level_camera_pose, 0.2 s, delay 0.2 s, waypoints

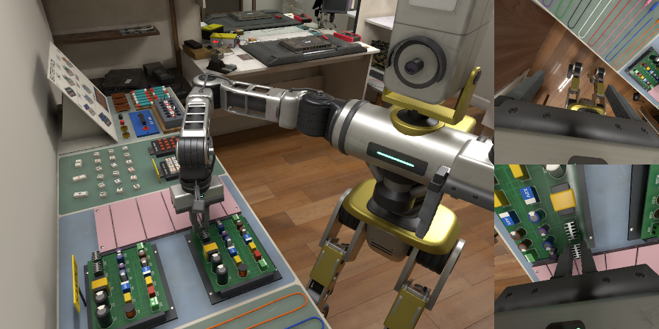R -111 598 607, 0 100 0, -92 0 -40, 15. L 265 313 274, 0 100 0, -75 0 66, 110. Base. Camera 639, 0 57 82, 100 0 0
R472650402500600500408500460015 L566578319500600500425500566110 B500500500

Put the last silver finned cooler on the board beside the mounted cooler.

R472650402500600500408500460000 B499500500
